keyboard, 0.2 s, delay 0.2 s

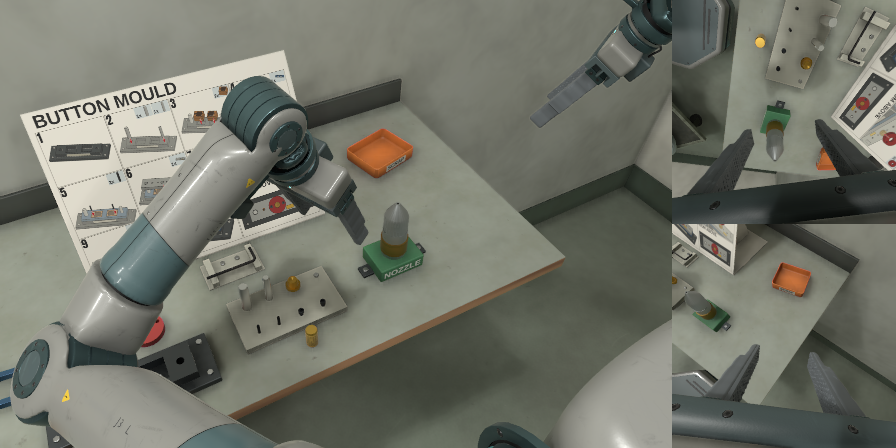R 347 510 753, -42 87 26, 57 4 82, 71. L -14 562 547, 25 91 33, -80 0 60, 91. Base. Camera 761, -1 72 69, 100 1 0

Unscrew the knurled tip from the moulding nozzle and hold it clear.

R> a11 f20 w13 e1 x11 L> d30 r1 w24 k5 e3 j5 x9
